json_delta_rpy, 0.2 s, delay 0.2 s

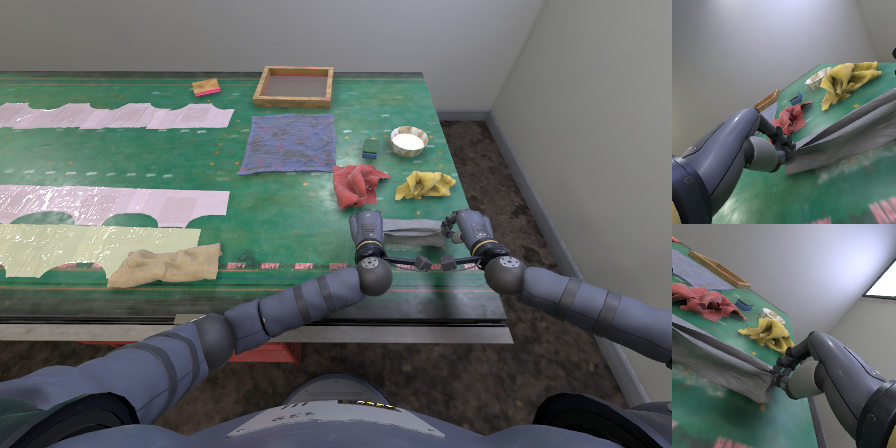R 524 -293 907, 49 8 -87, 87 -4 49, 0, tips 17 38 124, 24 52 126, 6 51 126, -10 43 56, -22 42 51. L 524 -93 906, 50 -6 -87, -87 -4 -49, 0, tips 13 -41 124, 25 -49 125, 6 -55 124, -10 -43 56, -22 -42 51. Base. Head 0 55. Camera 122 0 1500, 57 0 -82, 0 -100 0

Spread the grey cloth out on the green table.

{"right": {"position": {"x": -11.1, "y": 0.2, "z": -6.1}, "rotation": {"roll": 0.1, "pitch": -1.3, "yaw": 0.1}}, "left": {"position": {"x": -11.3, "y": -0.7, "z": -6.4}, "rotation": {"roll": -0.1, "pitch": -1.3, "yaw": -0.1}}}
